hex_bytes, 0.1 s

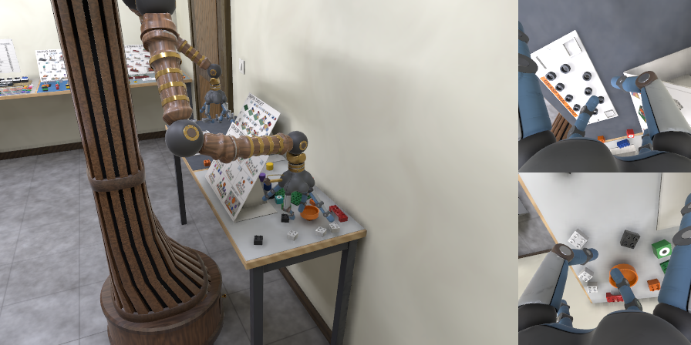R 144 793 1231, 5 100 -2, 58 -1 81, 41, tips 0 -30 179, 146 0 158, 0 30 178, -143 0 160. L -250 745 2166, 0 100 0, 71 0 71, 40, tips 0 30 179, 146 0 157, 0 -30 178, -146 0 157. Base. Camera 864, 0 45 89, 100 0 0

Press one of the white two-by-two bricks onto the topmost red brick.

7BC73E82A7FF8027E3CAE8008008008008008008008008008008008007FC7FF7FE800800800CAB800800800800800800800800800800800800800800800
